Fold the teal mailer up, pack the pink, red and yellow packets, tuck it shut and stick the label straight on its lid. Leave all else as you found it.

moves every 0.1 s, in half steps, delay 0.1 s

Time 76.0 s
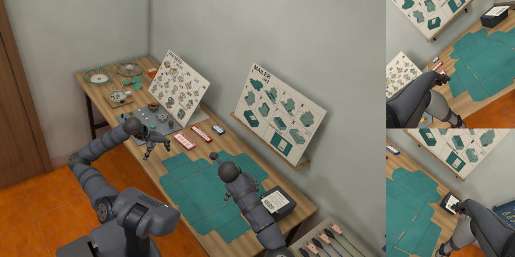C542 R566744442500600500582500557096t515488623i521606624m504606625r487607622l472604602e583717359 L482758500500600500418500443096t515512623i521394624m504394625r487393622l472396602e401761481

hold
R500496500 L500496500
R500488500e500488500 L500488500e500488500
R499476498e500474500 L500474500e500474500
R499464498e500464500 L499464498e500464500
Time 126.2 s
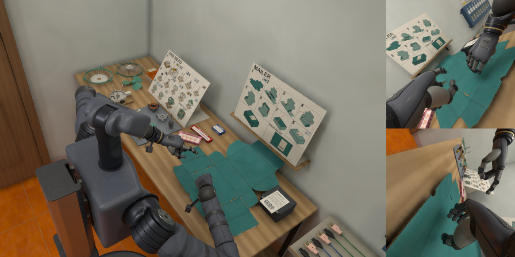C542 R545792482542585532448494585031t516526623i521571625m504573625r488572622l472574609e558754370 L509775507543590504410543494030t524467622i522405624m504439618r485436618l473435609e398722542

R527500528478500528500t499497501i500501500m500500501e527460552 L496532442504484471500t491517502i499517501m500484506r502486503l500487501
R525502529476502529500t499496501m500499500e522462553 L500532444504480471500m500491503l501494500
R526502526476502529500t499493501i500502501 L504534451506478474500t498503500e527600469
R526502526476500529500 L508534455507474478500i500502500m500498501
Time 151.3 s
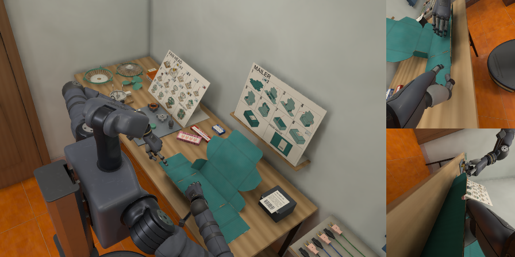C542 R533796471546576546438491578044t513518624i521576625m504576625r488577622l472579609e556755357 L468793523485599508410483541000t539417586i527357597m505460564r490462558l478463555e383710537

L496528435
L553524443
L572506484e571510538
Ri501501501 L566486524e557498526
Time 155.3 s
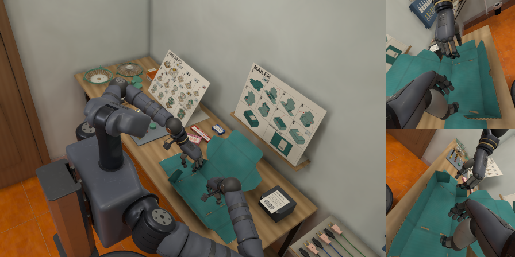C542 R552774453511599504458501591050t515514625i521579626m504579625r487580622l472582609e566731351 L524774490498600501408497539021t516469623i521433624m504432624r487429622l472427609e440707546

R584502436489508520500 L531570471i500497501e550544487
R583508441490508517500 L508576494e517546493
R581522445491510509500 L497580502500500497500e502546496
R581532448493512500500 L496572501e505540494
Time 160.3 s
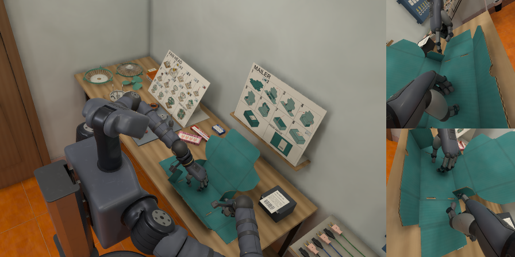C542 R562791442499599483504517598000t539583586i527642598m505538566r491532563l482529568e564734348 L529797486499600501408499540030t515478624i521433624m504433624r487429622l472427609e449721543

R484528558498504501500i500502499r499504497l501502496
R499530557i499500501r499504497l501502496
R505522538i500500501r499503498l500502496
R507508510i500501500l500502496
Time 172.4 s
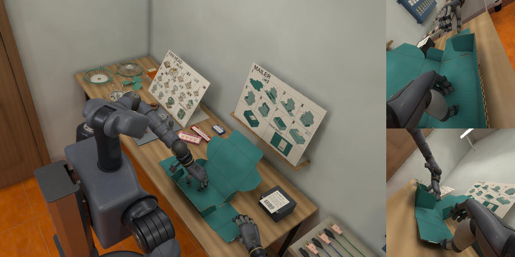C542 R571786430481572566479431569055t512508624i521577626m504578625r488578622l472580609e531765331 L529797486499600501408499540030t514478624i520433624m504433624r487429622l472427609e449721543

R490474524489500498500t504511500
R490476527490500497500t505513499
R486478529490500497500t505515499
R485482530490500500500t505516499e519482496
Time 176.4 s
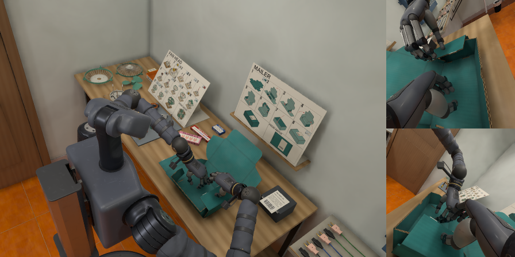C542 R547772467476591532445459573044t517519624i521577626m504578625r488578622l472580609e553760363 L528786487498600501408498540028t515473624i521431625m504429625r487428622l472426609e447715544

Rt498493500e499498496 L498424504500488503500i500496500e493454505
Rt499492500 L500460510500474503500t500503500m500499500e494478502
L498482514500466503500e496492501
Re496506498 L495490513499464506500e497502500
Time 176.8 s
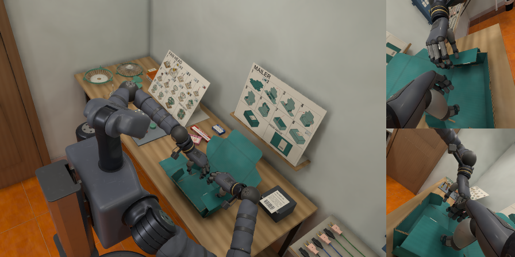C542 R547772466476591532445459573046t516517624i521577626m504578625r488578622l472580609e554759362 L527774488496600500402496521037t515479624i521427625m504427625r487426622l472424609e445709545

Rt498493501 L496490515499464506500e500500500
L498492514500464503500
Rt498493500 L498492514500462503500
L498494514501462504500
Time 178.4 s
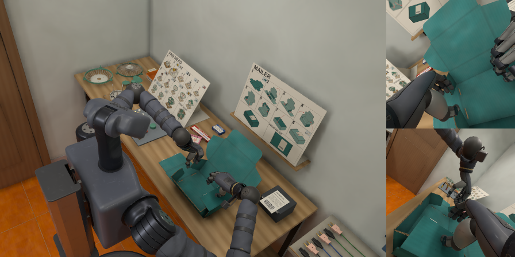C542 R547772466476591532446460573047t516516624i521577626m504578625r488578622l472580609e554759363 L523770499491599489434486426037t515479624i521427625m504427625r487426622l472424609e454709543

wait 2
Rt496492500
L500500500
L499498498
hold
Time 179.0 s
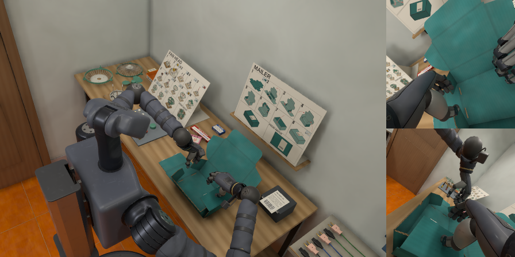C542 R547772466476591532446460573047t515516624i521577626m504578625r488578622l472580609e554759363 L523770499490599490434486426037t515479624i521427625m504427625r487426622l472424609e454709542

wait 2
Lt500501500i500498500
Lt500511502i500486500m500493501r500498500
Rt496492500 Lt499530499i500471497m500478499r500486500l499492499
Lt499545490i500455487m500460492r500464494l498475494
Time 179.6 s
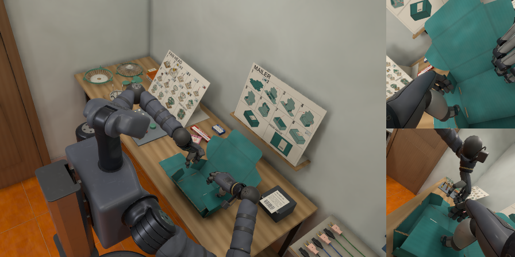C542 R547772466476591532446460573047t515516624i521577626m504578625r488578622l472580609e554759363 L523770499490599490434486426050t514486626i521419625m504423626r487425622l472424609e454709542

Lt499541484i500459483m500455485r500454487l497463486
Lt499529483i500475487m500469487r500459483l498465481
Lt501514489i500487492m500484492l499474479
Lt502506494m500491494r500489493
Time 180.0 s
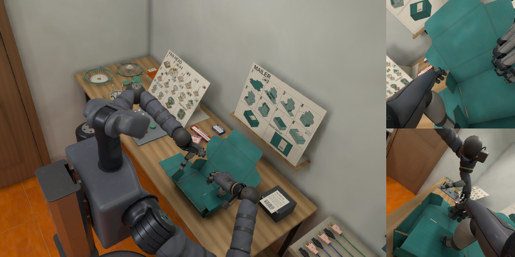C542 R547772466476591532446460573047t515516624i521577626m504578625r488578622l472580609e554759363 L523770499490599490434486426096t513533610i521374610m504376612r487375608l469384594e454709542

Rt495492500 Li500497498
L504508502
L511528509
L511542509
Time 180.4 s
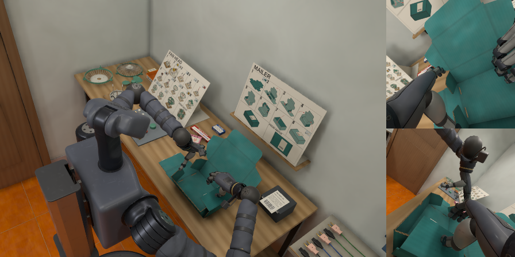C542 R547772466476591532446460573047t515516624i521577626m504578625r488578622l472580609e554759363 L524773500490599490434486426096t516536606i521370607m504369608r487369604l469375583e454710542

L501538502
L491528491
L486524488
L484520487e498504501
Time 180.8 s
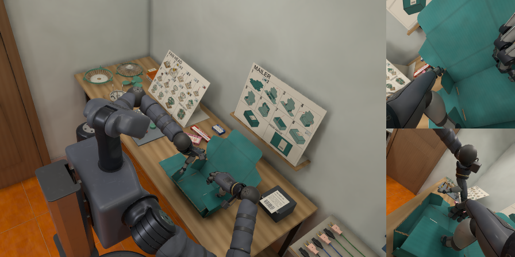C542 R547772466476591532446460573047t515516624i521577626m504578625r488578622l472580609e554759363 L523779499491599490434486426096t516536606i521370607m504367606r487369604l469375583e454714542

L477516482m500502502
L476514476498500501500m501505504
L474516474m501507506
L474522474497500502500m501509506
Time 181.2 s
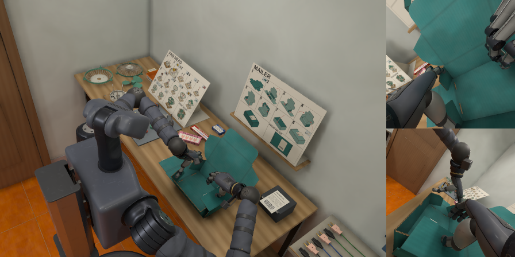C542 R547772466476591532446460573047t515516624i521577626m504578625r488578622l472580609e554760363 L519780495493599492434489425096t516536606i521370607m503364604r487369604l469375583e454715542

L476528476498500501500m502510507
Rt497492500 L477534477500500500500m502510507
L481540479503500498500m503508506
L487542485508502494500m502505505
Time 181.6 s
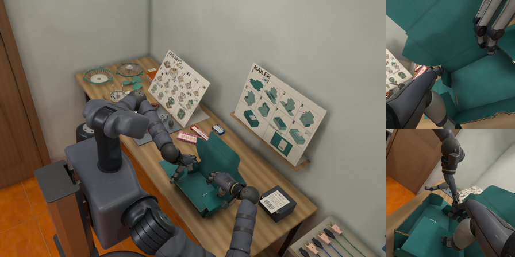C542 R547772466476591532445460573048t514515624i521577626m504578625r488578622l472580609e554760363 L513784490499600497435497424096t516536606i521370607m504368607r487369604l469375583e457720540

L491540491510502493500
Rt498493500 L495534496507502495500e509516491
Lm502513508
Lm502515509
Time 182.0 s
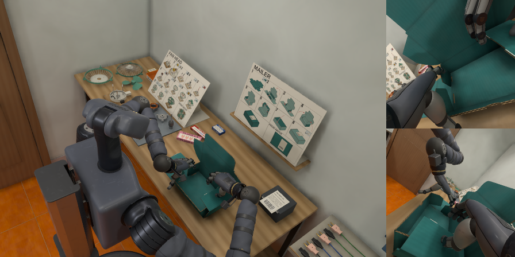C542 R547772466476591532445460573048t514515624i521577626m504578625r488578622l472580609e554759362 L513788489507600507434510425096t516536606i521370607m504364605r487369604l469375583e460723538

Rt498494500 Lm502516509
Lm502517509
L503516498492496506500m502518510
L514518492491480504500m502519510
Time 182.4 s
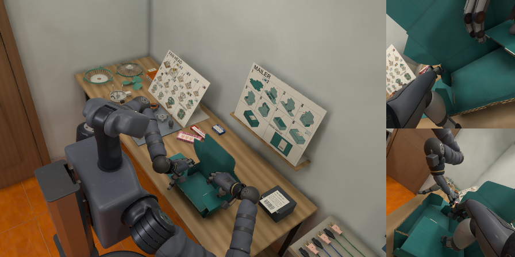C542 R547772466476591532445460573048t515515624i521577626m504578625r488578622l472580609e554759362 L513788489508599508436511424096t516536606i521370607m504365605r487369604l469375583e460724538

Rt498494500 L521518488490470502500m502520510
L522520487489466498500m501520510
L524522488485468493500m501521510
L520522491482472485500m500522510e503528490
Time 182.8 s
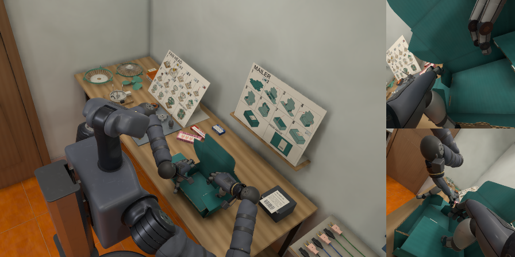C542 R547773466476592532445460573051t514512624i521577626m504578625r488578622l472580609e553759362 L519788487516598508459513410096t514536606i521370607m505366606r487369604l469375583e467730532

Rt499497500 L517524493481474484500m500523510
Rt499500500 L520522493482474488500
Rt500501500 L520520493482476495500m498524511
Rt500503500 L514520495484486501500m497525511
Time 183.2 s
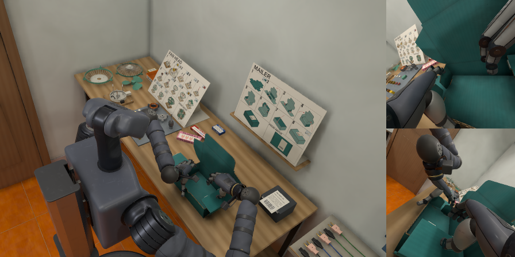C542 R547773466476591532445459573052t514511624i521577626m504578625r488578622l472580609e553760362 L522788486526596508477514404096t514536606i521370607m508366606r487369604l469375583e469735529

Rt501503500 L505522497m497525511
Rt501504500 Lm496526511
Rt501504500 Lt502500500m496527511
R502504503500500500500 Lm495528511
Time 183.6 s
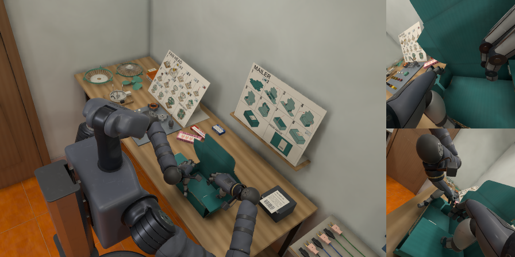C542 R547773466476591533445459573048t514515624i521577626m504578625r488578622l472580609e553760362 L523788486526596508479514403096t515537606i521370607m507367606r487369604l469375583e470735528

Rt501503500
Lm495529512
Lm495529512
R505498497505500504500 Lt501499501m494530512
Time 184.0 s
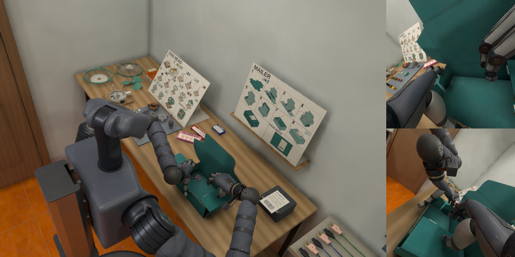C542 R547773466476591533445459573046t515517624i521577626m504578625r488578622l472580609e553760362 L523788486526596508479514403096t515537606i521370607m506367606r487369604l469375583e470735528

R516488484516500513500
R531480468524502520500t501499501
R545478449527506520500
R554480435525510519500t500499500 Lm494530511
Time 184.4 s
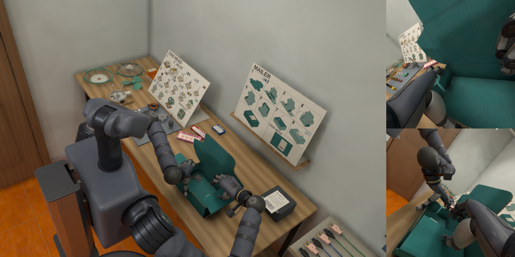C542 R552769460467582547452443567046t516517625i521577626m504578625r488578622l472580609e549762355 L523788486526596509478514403096t515536606i521370607m505367606r487369604l469375583e470735528

R562490425520514515500t500499500
R565502422517518510500
R564514421513518508500e471494437
R556526417506518505500 Lm494530511
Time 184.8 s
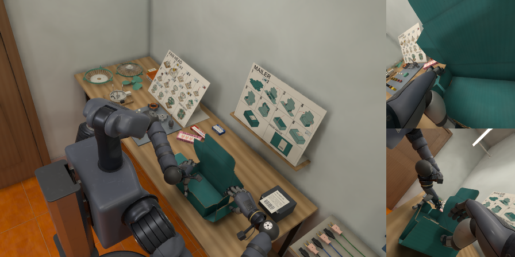C542 R565768443467572561466430563047t515516625i521577626m504578625r488578622l472580609e543762341 L523788486526596509478514404096t515536606i521370607m505367606r487369604l469375583e470735528

R541536412502516503500
R526550418500514500500
R517572441500510500500
R508572477
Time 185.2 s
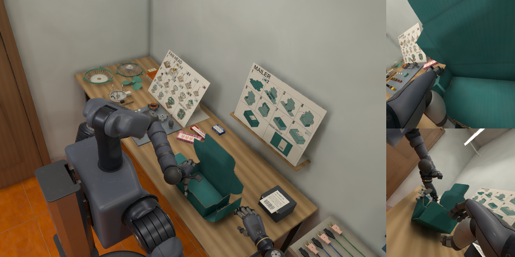C542 R572778426473570566473429565047t515516625i521577626m504578625r488578622l472580609e535762331 L523788486526596509478514404096t515536606i521370607m504367606r487369604l469375583e470735528

R487540524498492501500
R470502555497482500500
R464480564497476500500e533502543
R464474564500476500500e533502547
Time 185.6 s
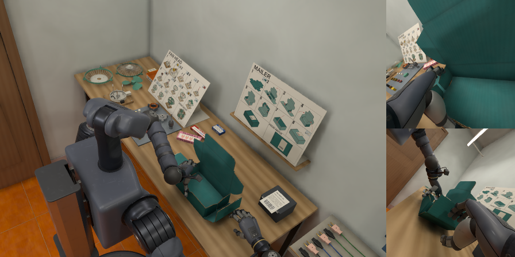C542 R566781434466571562466429562047t515516625i521577626m504578625r488578622l472580609e537765338 L523788486526596509478514404096t515536606i521370607m504368607r487369604l469375583e470735528

R463482562504480502500e523510550
R462492564505484504500
R462502561506490505500
R463510558506494505500
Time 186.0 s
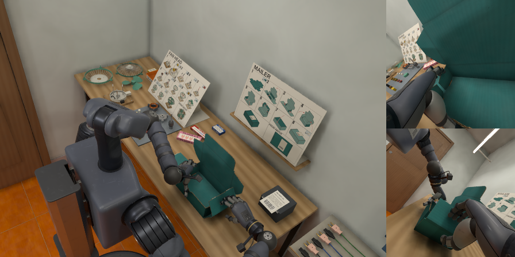C542 R557779447457568560460426555047t515516625i521577626m504578625r488578622l472580609e540768349 L523788486525596509478515404096t515536606i521370607m504368607r487369604l469375583e470735528

R463514555506498505500
R467516547500500500500
R479516532489500491500
R486512522479500483500 Lt501500500m496529511
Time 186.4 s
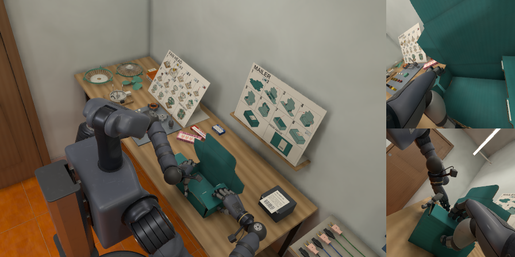C542 R551781457458571557458429557049t516514625i521578626m504579625r488578622l472580609e539771354 L523788486526596509478515404096t515536606i521370607m503368607r487369604l469375583e470735528

R490512517471500479500 Lt500500499
R492516516468500479500t499503499
R493518515469500477500
R493518515469500477500 Lt500500501
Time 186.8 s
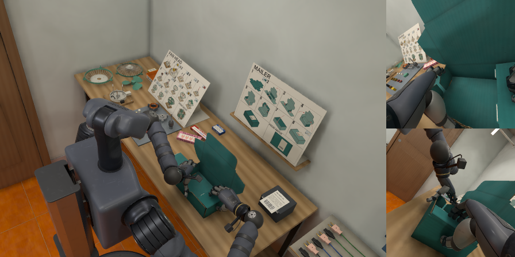C542 R549784459469586542449448569049t515514624i521578625m504579625r488578622l472580609e545766355 L523787486526596509478515404096t515537605i521370607m504369607r487369604l469375583e470735528

R494516512467500477500t500503500m500498500e534470513
R495516511472500481500t500504500e529474514 Lm495528511
R500512507485500489500t500504500i501500500 Lt501500500
hold
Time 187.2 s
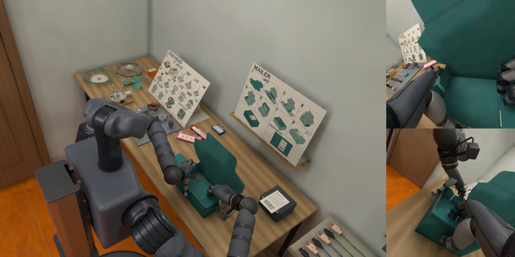C542 R549786460482595525443469576049t515515624i521578626m504578625r488578622l472580609e551761358 L523787486526596509478515404096t515537606i521370607m505369607r487369604l469375583e470735528

R501506502t500504500m499498500
Rt500504500
hold
R506506505500500500500t501507500i499497500r500494500l500494500 Lm494527511
R515508511502500496500t501508499i499496499m501498499 L496524498
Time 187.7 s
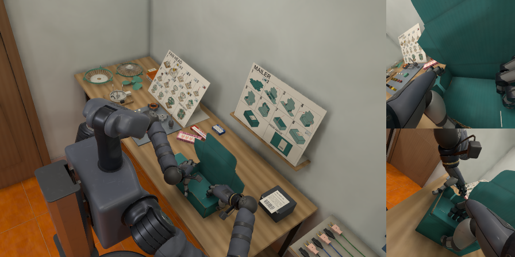C542 R549786460482595525443469576048t515515624i522578626m503578625r488577622l472579609e551761358 L523787486526596509478515404096t515536606i521370607m505369607r487369604l469375583e470735528

R525510514506500491500 L496522498
R526510516511500488500t498507499
R521510509513500484500t497506499i500496500m500498500l500499500 L497520500
R514512502513500481500
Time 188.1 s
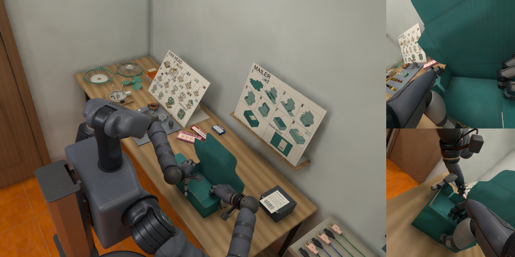C542 R553787462489595531440469574044t517518624i521577625m504577625r488573622l472575609e550762358 L523787486526596508478514404096t515536606i521370607m504369608r487369604l469375583e470735528

R508512497513500481500 L496520498m494527510
R505512494515500482500t499504500i500494500m500498500r500499500l500498500 L496518498
R505514494516500484500
R504512495516500484500i500493499m500498500l500498500 L496518498
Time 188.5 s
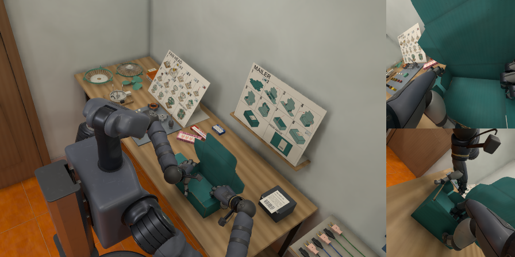C542 R554789461501591540436470571038t514522623i521575625m504574625r488572622l472573609e547763353 L523787486525596508478514403096t515536606i521370607m504372609r487369604l469375583e470734529

R505512494518500485500t500503500m500498500r500499500l500498500 L496518498m494524508
R504512492518498485500t500504500i499494499m500497500l500498500 L496516498m495523508
R501512492516498484500t500506499i500494499m500497500r500499500l500498500 Lm497503500
R503510493516498484500t502508499m500497500r500499500l501498500 Li498502501m499497499
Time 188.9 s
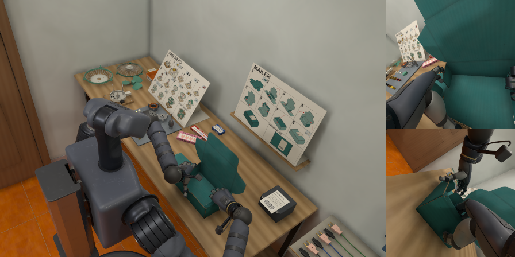C542 R555791460511585552432468566031t514525624i521572625m504572625r488571622l472571609e543765347 L523788485524597505478510403096t515536606i523369606m498392617r486369604l469375583e469735529

R503510493515498487500t502508498i500493499m500497499r500498500l501497500 Li497502501m500494499
R502508496t501508498i500493499m500497499 Li497503502m502490498
R502506499503500498500t501508499i499491499m500497500l500498500 Li497504503m503487497
Rt501508498i500490498m500497500r500498500 Li496505503m504485495
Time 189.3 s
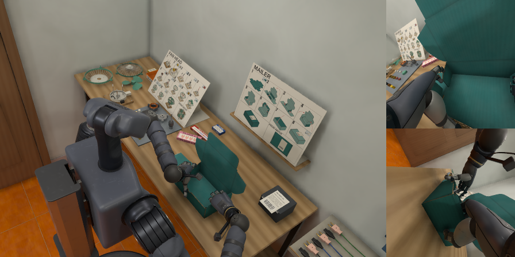C542 R555791460517579560429468562024t515531623i521570625m504568624r488569622l473568609e540766344 L523788485524597504478509403096t515536606i523368605m498383615r486368604l469375583e469735529

R502508499t501509498i500489498m500496500l500498500 Li496505504m503488494
R503514500t501511497i500488498m500496499r500498499l500498500 Li497506504m504489493
R501522502t502512497i500487497m500496499r500498499l500498500 Lm505492494
R501530502t502513496m500496499l500498500 Li498507505
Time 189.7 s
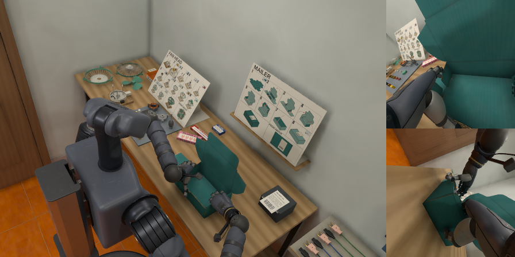C542 R555792459517578560429468562019t513533622i521567625m504566624r488567621l473566610e540766344 L523788485524597504478509403096t515536606i520368605m503368607r487369604l469375583e469735529

R500534503t504512497i500489497m500496499 Li498508505m501501500
R500540503t504512497 Lm499503502
R500546503i499491498 Li499508505
R500552503 Li499508505
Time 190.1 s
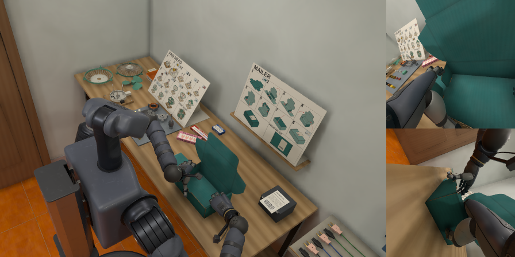C542 R555793459518578560430468563016t512534622i521565624m504564624r488566621l473564609e539767344 L522788485524597504478509403096t515536606i520369606m504369607r487369604l469375583e469735529

R501554502 Li499508506
hold
hold
R502548503502492499500
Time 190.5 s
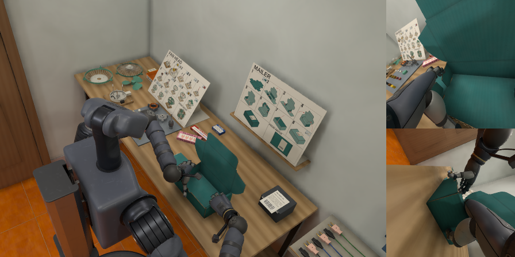C542 R555795459518579558431469565014t510533622i520562624m504562623r488566621l473564609e539767344 L522787485525597504478509403096t515536606i520370607m504370608r487369604l469375583e469735529

hold
R500538500 L507508503i500507504
Li501507504
R502534499t504508498i500497499
R507524500504490499500t501501500i500499500 L510510503
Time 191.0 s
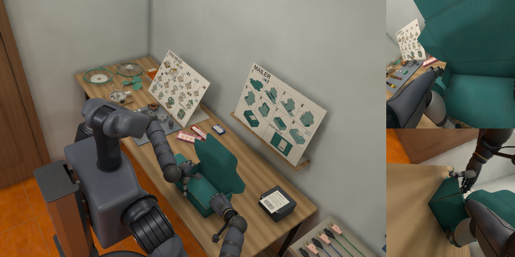C542 R555796460518580557431469565015t510532622i520561623m504562623r488566621l473564609e540767345 L522787485525597504479510403096t515536606i520371607m504370608r487369604l469375583e469735529

R508514501t500499500i500501500m500501500r500501500l500501500 L508510504i501506504
R510500500r500499500 L510512503i502506504
R509488499 L510512503
R504480499r500499500 L507510503i502506504
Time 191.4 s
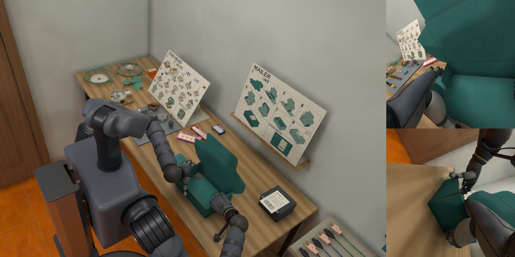C542 R556795460517580557429470563020t510529623i520564624m504563623r488566621l472565610e540766345 L523788486525597505479510403096t515536606i520370607m504370608r487369604l469375583e469735529

R500478500
R498488504t500503499 L500508503t499500500
Rt500504499
Ri500498499 Li500507505
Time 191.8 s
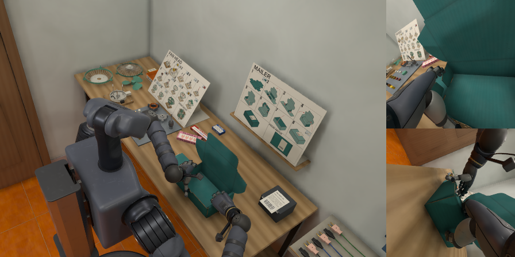C542 R556791460516579559428469562021t510528623i520564624m504563623r488565621l472565610e541766345 L523788486524597504478510403096t515537606i522370607m504370608r487369604l469375583e469735529

Rt500505499i500497499
Rt500506499 Li500507505
hold
Rt505499501i501505502m500499502r500497501l500494500 Lt501500500
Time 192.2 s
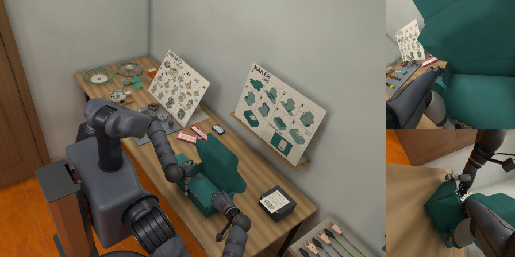C542 R556791460516579559428468562020t510529623i520563624m504563623r488565621l472565610e541766345 L524788486524597504479510403096t514536606i522370607m504370608r487369604l469375583e469735529

Rt505498501i501506502
R500502503500498500500t504498501m500498501r500497501l500494500
Rt501506499i500498499m500500499r500498500l500502500 Li499508505
Rt502524493i500489497m500496498
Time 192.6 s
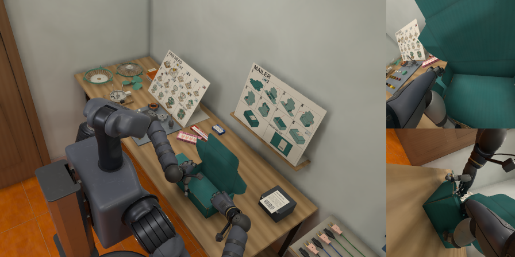C542 R556791460516579560427468561026t514525624i521568625m504563625r488562622l472559610e541766345 L523788486524597504479510403096t515537606i522370607m504370608r487369604l469375583e469735529

Rt504538485i499481494m500492496
Rt505541481i499480493m500489496
Ri499483494m500490496r500498500
Rt505536482i500487496r500497500l500498500
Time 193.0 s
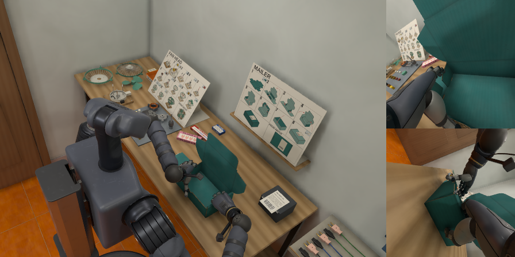C542 R557792460517579559428469562007t514535623i520557622m504557623r488561622l472563610e541766345 L524788486524597504478510403096t515536606i521370606m504370608r487369604l469375583e469735529

Rt505536481r500496500l500497500
Rm501494498 Li499509506
hold
Rl501498499
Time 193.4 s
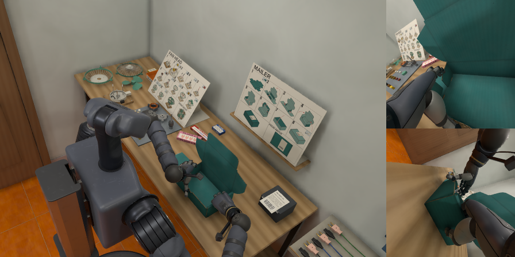C542 R557792460518580558428470563006t513535623i521556623m504556623r488558622l472560610e541766345 L524788486524597504478510403096t515536606i521370607m504370608r487369604l469375583e469735529

hold
R496496501
hold
Li499510506
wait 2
R496506501t504533483i500492497
R496514501t503528487i500494498m500496498
R496524501t502525489i500497499m500497499 Lt500499500
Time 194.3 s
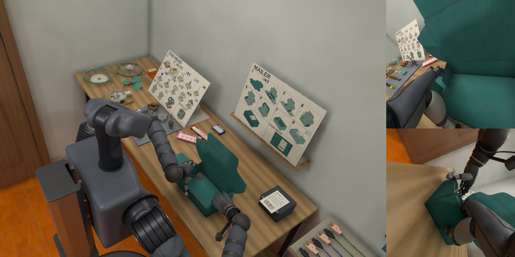C542 R557792460518579558428470563006t513535623i521556622m505555623r488557622l472560609e541766345 L524788486525597505478510403096t515536606i521370607m504370608r487369604l469375583e469735529

R496532501t502522491i500498500m500498499
R496540501t505520492i499495498m500499499 Lt500500501
R496548501t505519493i500495498m500499499 Lt500500501
R497552500t506518494i500495499m500499500l501498500
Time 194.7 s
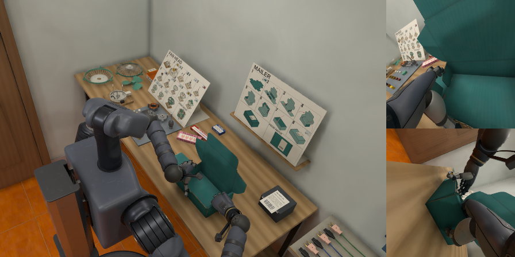C542 R557793460518579558429469564007t511536622i520557622m504556623r488558622l472561609e540766345 L523788486525597504478510403096t515536607i522370607m504370608r487369604l469375583e469735529

R497556500t506517495r500497499 Lt500500499
R498556501t506516495i500496500 L504510502
hold
R498554501 Li497510505
